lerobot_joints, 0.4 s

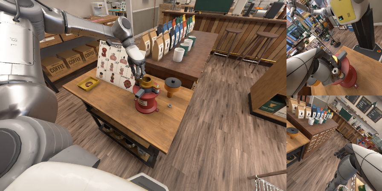R joints 16 106 31 108 -75 94 -150, 407 -388 444, 0 0 -100, 100 0 0, 104, tips 9 -10 133, 25 112 135, 7 113 135, -11 113 131. L joints 104 75 -117 89 -26 72 76, 552 272 213, 1 -1 -100, 40 92 0, 16, tips 16 -36 134, 26 -68 135, 6 -67 135, -11 -44 64. Torso joints 645. Base. Head 25 45. Camera 128 34 546, 64 29 -71, 42 -91 0
{"right_j1.pos": 16.1, "right_j2.pos": 106.5, "right_j3.pos": 30.7, "right_j4.pos": 108.4, "right_j5.pos": -74.9, "right_j6.pos": 93.7, "right_j7.pos": -149.8, "right_grip.pos": 100, "right_thumb_x.pos": 8.8, "right_thumb_y.pos": -10.0, "right_thumb_z.pos": 133.1, "right_index_x.pos": 24.9, "right_index_y.pos": 112.2, "right_index_z.pos": 134.9, "right_middle_x.pos": 6.5, "right_middle_y.pos": 112.7, "right_middle_z.pos": 135.3, "right_ring_x.pos": -11.4, "right_ring_y.pos": 113.1, "right_ring_z.pos": 131.3, "left_j1.pos": 104.3, "left_j2.pos": 75.5, "left_j3.pos": -116.8, "left_j4.pos": 89.4, "left_j5.pos": -26.5, "left_j6.pos": 72.3, "left_j7.pos": 75.8, "left_grip.pos": 15, "left_thumb_x.pos": 16.1, "left_thumb_y.pos": -35.7, "left_thumb_z.pos": 134.0, "left_index_x.pos": 26.4, "left_index_y.pos": -67.9, "left_index_z.pos": 135.4, "left_middle_x.pos": 5.6, "left_middle_y.pos": -67.1, "left_middle_z.pos": 134.9, "left_ring_x.pos": -10.6, "left_ring_y.pos": -44.4, "left_ring_z.pos": 63.6, "t1.pos": 645.1, "forward.pos": 0.0, "left.pos": 0.0, "turn_left.pos": 0.0, "pan.pos": 24.8, "tilt.pos": 45.3}

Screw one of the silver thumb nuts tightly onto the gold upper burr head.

{"right_j1.pos": 16.2, "right_j2.pos": 106.3, "right_j3.pos": 30.8, "right_j4.pos": 108.5, "right_j5.pos": -75.0, "right_j6.pos": 94.0, "right_j7.pos": -149.7, "right_grip.pos": 100, "right_thumb_x.pos": 8.8, "right_thumb_y.pos": -9.9, "right_thumb_z.pos": 133.1, "right_index_x.pos": 24.9, "right_index_y.pos": 112.2, "right_index_z.pos": 134.9, "right_middle_x.pos": 6.5, "right_middle_y.pos": 112.7, "right_middle_z.pos": 135.4, "right_ring_x.pos": -11.4, "right_ring_y.pos": 113.0, "right_ring_z.pos": 131.4, "left_j1.pos": 104.1, "left_j2.pos": 62.3, "left_j3.pos": -113.8, "left_j4.pos": 78.3, "left_j5.pos": -38.2, "left_j6.pos": 99.3, "left_j7.pos": 38.9, "left_grip.pos": 1, "left_thumb_x.pos": 19.1, "left_thumb_y.pos": -67.7, "left_thumb_z.pos": 119.0, "left_index_x.pos": 22.9, "left_index_y.pos": -50.1, "left_index_z.pos": 129.0, "left_middle_x.pos": 6.2, "left_middle_y.pos": -52.8, "left_middle_z.pos": 128.4, "left_ring_x.pos": -10.6, "left_ring_y.pos": -45.4, "left_ring_z.pos": 60.7, "t1.pos": 645.2, "forward.pos": 0.1, "left.pos": 0.1, "turn_left.pos": 0.0, "pan.pos": 24.8, "tilt.pos": 45.3}
